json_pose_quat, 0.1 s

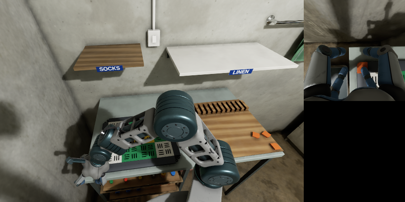R 315 382 861, 9 40 -91, 70 -68 -24, 67, tips 0 -45 157, 45 0 157, 0 41 157, -40 0 158. Base. Camera 22 151 1540, 73 -11 -67, -15 -99 0
{"arm": {"position": [0.315, 0.382, 0.861], "rotation": [0.176, -0.908, -0.362, -0.117], "gripper": 0.067, "thumb": [0.000, -0.045, 0.157], "index": [0.045, 0.000, 0.157], "middle": [0.000, 0.041, 0.157], "ring": [-0.040, 0.000, 0.158]}, "base": [0.000, 0.000, 0.000]}

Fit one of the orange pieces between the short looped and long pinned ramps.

{"arm": {"position": [0.315, 0.382, 0.869], "gripper": 0.070, "middle": [0.000, 0.046, 0.157], "ring": [-0.045, 0.000, 0.158]}}
